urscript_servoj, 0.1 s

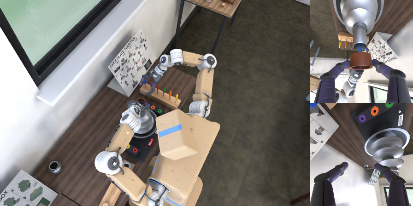R joints 132 73 -104 114 -65 30 -5, 400 -302 269, 32 56 -77, -86 50 0, 65, tips 0 -41 146, 0 40 147. L joints 134 3 -91 96 -42 17 42, 338 -147 368, 19 -68 -71, 97 26 0, 50, tips 0 33 146, 0 -34 146. Torso joints 436. Base. Camera -33 489 1647, 20 -46 -87, -87 -48 5
servoj([2.3068, 1.2782, -1.8225, 1.9947, -1.1422, 0.5199, -0.0843]) # right
rq_move(123) # right
set_thumb([0.000, -0.041, 0.146]) # right
set_index([0.000, 0.040, 0.147]) # right
servoj([2.3406, 0.0545, -1.5829, 1.6833, -0.7340, 0.2916, 0.7410]) # left
rq_move(153) # left
set_thumb([0.000, 0.033, 0.146]) # left
set_index([0.000, -0.034, 0.146]) # left
set_torso([0.436])
set_base([0.000, 0.000, 0.0000])

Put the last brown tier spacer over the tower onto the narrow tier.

rq_move(122) # right
set_thumb([0.000, -0.042, 0.146]) # right
set_index([0.000, 0.041, 0.147]) # right
servoj([2.3369, 0.0556, -1.5839, 1.6901, -0.7331, 0.2851, 0.7422]) # left
rq_move(183) # left
set_thumb([0.000, 0.028, 0.145]) # left
set_index([0.000, -0.026, 0.145]) # left
set_base([0.000, 0.000, 0.0001])
